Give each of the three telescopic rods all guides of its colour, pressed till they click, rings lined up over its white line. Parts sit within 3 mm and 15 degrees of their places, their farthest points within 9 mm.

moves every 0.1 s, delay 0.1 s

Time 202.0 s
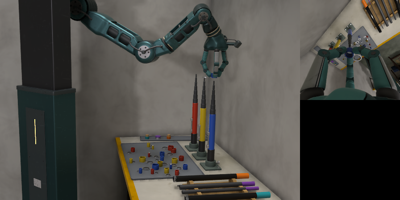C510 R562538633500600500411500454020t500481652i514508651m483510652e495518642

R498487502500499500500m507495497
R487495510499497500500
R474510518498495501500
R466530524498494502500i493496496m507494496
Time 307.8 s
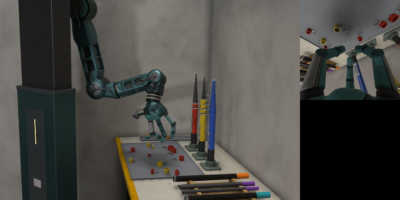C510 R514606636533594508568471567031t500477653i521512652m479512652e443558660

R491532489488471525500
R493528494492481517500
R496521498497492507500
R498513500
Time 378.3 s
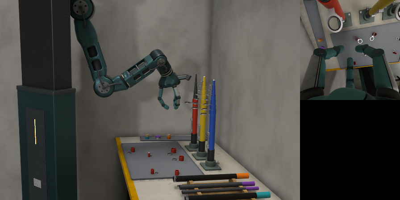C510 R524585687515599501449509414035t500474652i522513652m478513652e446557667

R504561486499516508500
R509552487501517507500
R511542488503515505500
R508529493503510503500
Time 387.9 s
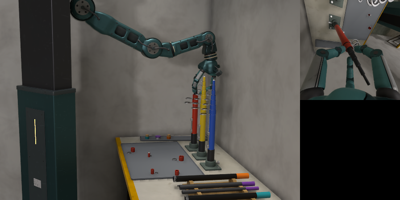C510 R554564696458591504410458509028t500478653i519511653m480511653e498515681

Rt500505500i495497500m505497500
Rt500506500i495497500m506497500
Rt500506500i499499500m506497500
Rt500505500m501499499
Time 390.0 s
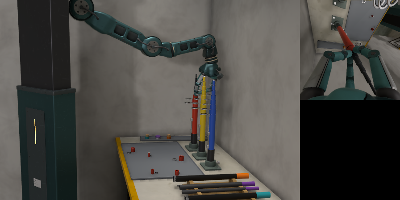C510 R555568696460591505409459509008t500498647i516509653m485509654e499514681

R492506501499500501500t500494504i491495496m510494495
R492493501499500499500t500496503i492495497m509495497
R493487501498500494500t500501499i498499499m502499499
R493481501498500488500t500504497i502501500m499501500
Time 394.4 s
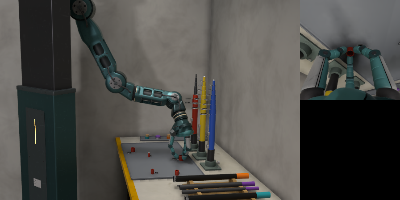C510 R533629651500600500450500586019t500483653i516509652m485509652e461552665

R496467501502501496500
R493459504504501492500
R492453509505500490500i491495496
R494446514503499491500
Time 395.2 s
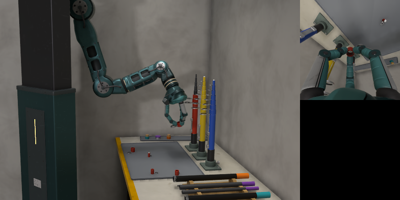C510 R531591659520598507448505585016t500484652i515509652m486508652e448557667

R511440528497491499500
R515441529497490500500
R517442530497489502500
R519444531497488504500
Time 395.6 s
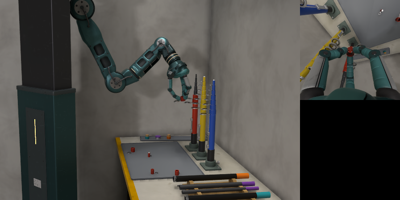C510 R535564671521598505438509578016t500484652i515509652m486508652e462552672

R521447532497488505500
R523453534497489507500
R524463535497490509500
R522478532497492509500
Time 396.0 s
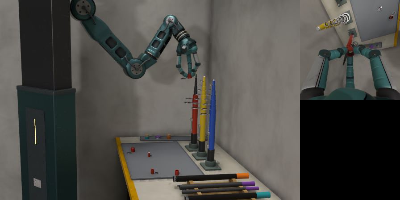C510 R544542685513599503424507565016t500484652i515509652m486508652e482536682

R519492526498494508500
R512503515499497505500
R505507506
R501506501500500500500
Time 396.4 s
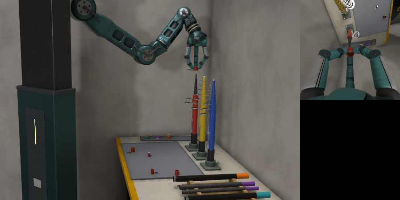C510 R551537696500600500418500558016t500484652i515509652m486508652e491523689

R500504500
hold
hold
hold
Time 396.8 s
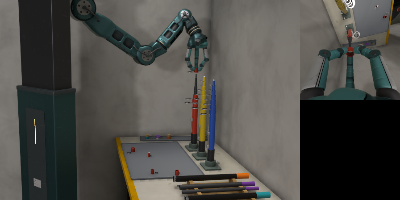C510 R552539697500600500418500558016t500484652i515509652m486508652e490524690

hold
R499503499t500505498i493496497m508496496
R499508499t500504499i495497498m506497498
R500515499t500503499i496498498m505498498
R500522500t500502499i497498499m504499498
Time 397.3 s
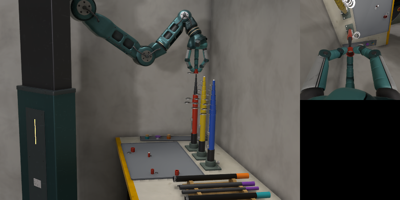C510 R552540696500600500418500558017t500484652i515509652m486508652e490525689

R500529500i497499499m504499498
R500533500t500502499m504499498
R500530500i498499499m503499499
R500525500t500501499m503499499
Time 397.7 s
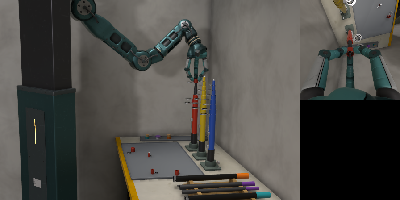C510 R552552696500600500418500558018t500483652i516509652m485508652e486531688

R500520500m503499499
R500515500m503499499
R500511500m503499499
R499509500t500501500m502500499
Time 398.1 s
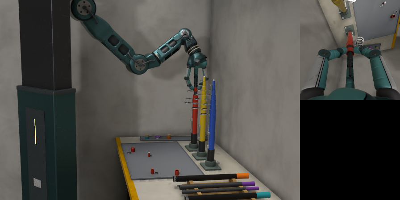C510 R552561696500600500418500558018t500483652i516509652m485509652e483534686

R499507500i499500500m501500500
R500504500t500499500i501500500m499500500
Rt500499500i502501500
R500498500t500498500i502501500m498501500
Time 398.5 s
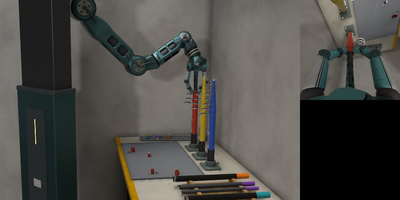C510 R552564696500600500418500558019t500482652i516509652m484509652e482535686

R500494500t500497500i503502500m498501500
R500490500t500496500m497502500
R500491500m497502500
R499495500t500502500i498499500m503499500
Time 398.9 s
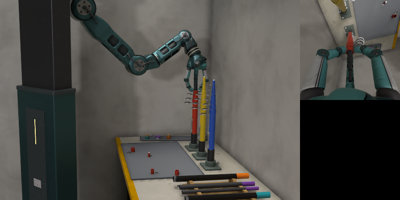C510 R552562696500600500418500558025t500479652i519511652m482510652e482535686

R499497500t500504500i496498500
R500497500
Rt500504500i496498500m504497500
Rt500504500i496498500m504498500
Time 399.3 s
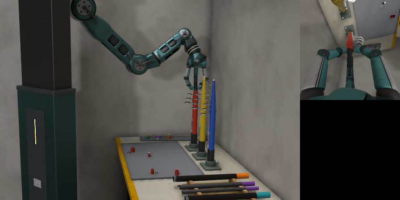C510 R552560696500600500418500558020t500481652i517510652m484509652e483534686

Rt500504500i496498500m504497500
Rt500504500i496498500m505497500
Rt500504500i496498500m500500499
Rt500499500i496498500m500500499
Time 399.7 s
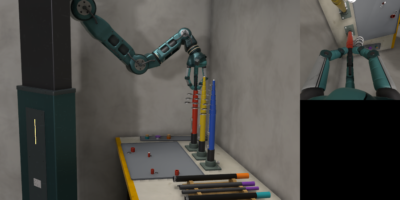C510 R552560696500600500418500558012t500486652i513507652m488507653e483534686

R500503500t500502499i497498499m505497498
R500505500i498499498
R500508500
R500511500i498499498m504498498
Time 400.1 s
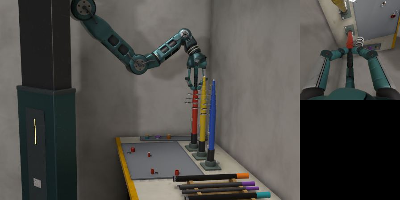C510 R552561696500600500418500558011t500486652i512507653m488507653e483534686

R500514500
R499519499m502499499
R500521499m503498499
R500523499
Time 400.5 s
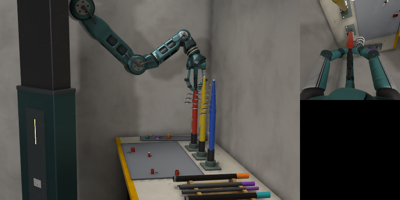C510 R552562697502600501418501558010t500486652i512507651m489506651e482535686

R500523499
hold
hold
R500503499t500503499i495497500m505497500
R500484499t500505498i494496499m507496499
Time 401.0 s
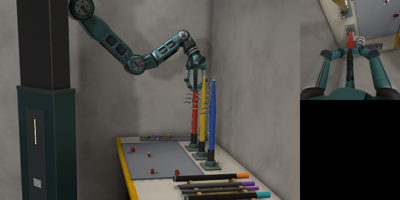C510 R552562697503600501418502558011t500486652i512507651m489506651e482535686

R501462499t500502498i498499499m504498498
R498445499501501498500t500496500i503502500m497502499
R490450495508508492500t500490501i506504500m491505500
R484467492516516486500i508504500m490506501
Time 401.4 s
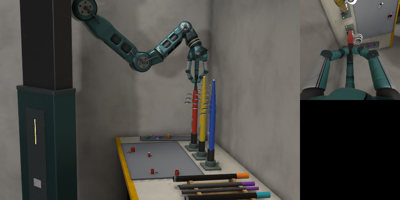C510 R552549697501600501419500558008t500487651i512507652m490506651e486530688

R480488490522522482500i506503500
R477504490526526481500
R473515491529529483500
R471520491530531486500
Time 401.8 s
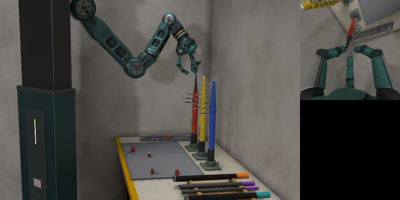C510 R544542693530592526440497580027t500478652i519511652m481511652e478540681

R469525492531533491500
R470528493531533494500
R472530494531534497500
R473531494531534499500
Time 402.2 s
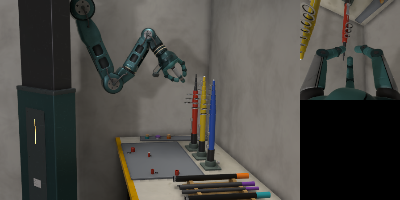C510 R532551690560568541480463591028t500478652i519511652m480511652e452555672

R474532495530533501500
R474532495530534503500
R474532495529535505500
R474533496529535507500
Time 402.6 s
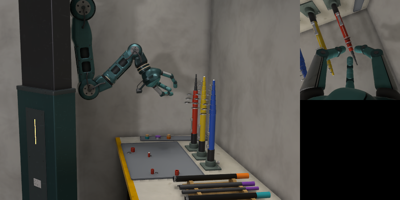C510 R521564688579551532522426564028t500478652i519511652m480511652e427560666

R475534496528535509500
R475534496528535511500
R476533496527536512500
R476532496525537514500
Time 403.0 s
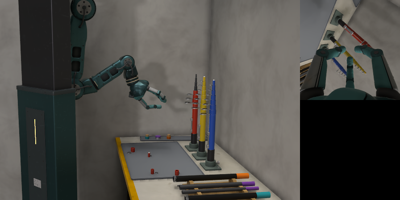C510 R510579686584553510552415509028t500478652i519511652m480511652e413559661

R476532496524537517500
R475532495524537519500
R475532495523537521500
R475531495522537523500
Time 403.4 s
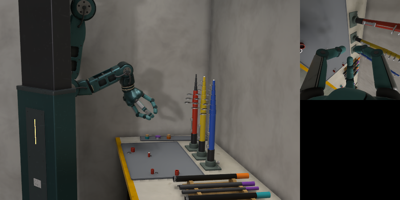C510 R498594683568572489558437448028t500478652i519511652m480511652e409559659

R475531494520536525500
R475531493519534527500
R476532493518531528500
R479531494516526526500
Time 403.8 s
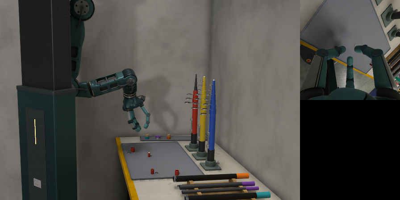C510 R486608681529595488533478408028t500478652i519511652m480511652e410559663

R486527496510516518500
R494522498504507508500
R498514499501502502500
R499507500
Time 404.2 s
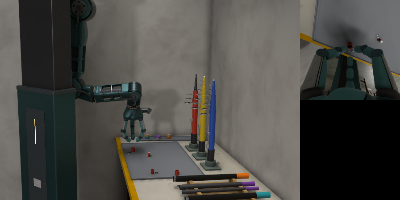C510 R479620679500600500510500401028t500478652i519511652m480511652e415560666

hold
hold
hold
R500504500
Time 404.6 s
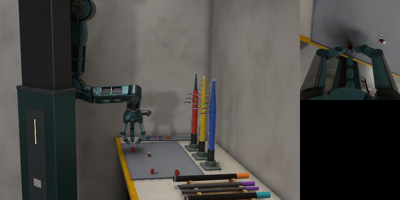C510 R479622679500600500510500401028t500478652i519511652m480511652e415560666

R500508500
R500514500
R501518500t500503500i498499500m502499500
R501515500t500505500i497498500m504498500
